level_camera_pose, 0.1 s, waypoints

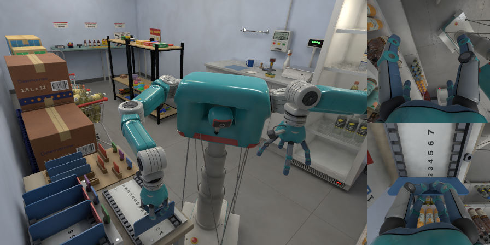R -74 576 483, 2 100 0, 100 -2 -10, 3, tips 0 -8 121, 8 0 122, 0 8 122, -8 0 122. L 334 394 559, 0 100 0, -96 0 29, 126, tips 0 73 123, 73 0 123, 0 -73 123, -73 0 123. Base. Camera 1485, 1 45 89, 100 -3 0
R482644371502600500600498490003t500500500i500500500m500500500r500500500 L583598390500600500404500529126t500500500i500500500m500500500r500500500 B500500500

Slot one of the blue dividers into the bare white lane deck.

R481645371503600500600497492000t500522483i467500471m500469472r533500471 L583599390500600500404500529126
